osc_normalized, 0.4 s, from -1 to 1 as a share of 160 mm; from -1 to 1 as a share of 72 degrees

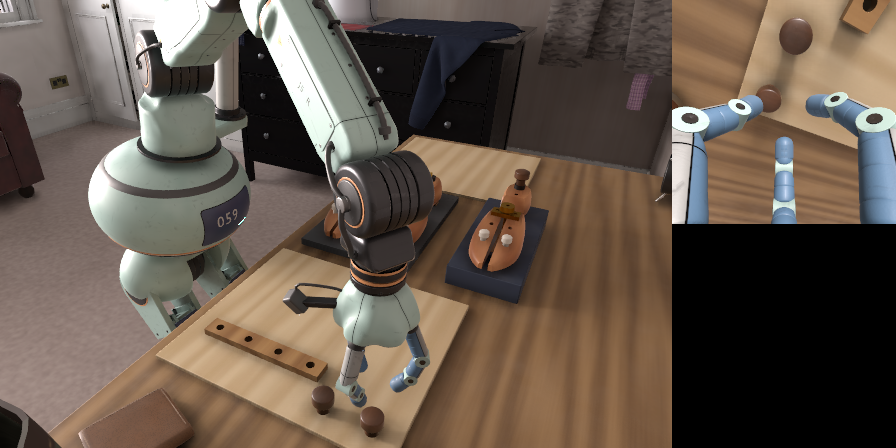R 535 -293 80, 0 0 -100, 10 99 0, 43, tips 0 -29 146, 26 15 146, -25 15 146. Base. Camera 701 -684 538, -42 76 -49, 88 48 0

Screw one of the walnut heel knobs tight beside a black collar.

[0.040, -0.092, -0.020, 0.003, 0.004, 0.054, 0.40, 0.000, 0.000, 0.000, 0.000, 0.000, 0.000, 0.000, 0.000, 0.000, 0.000, 0.000, 0.000]
